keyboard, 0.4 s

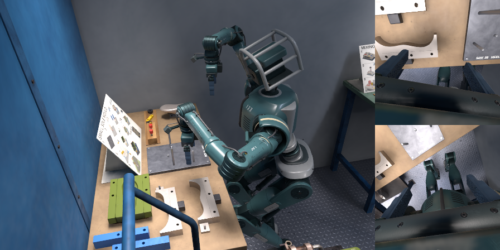R 66 657 1294, 0 100 0, 14 0 99, 110. L -54 825 1027, 1 100 1, 14 -1 99, 110. Base. Camera 1818, -5 55 83, 100 8 0

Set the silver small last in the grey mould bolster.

B 60 44 4.7
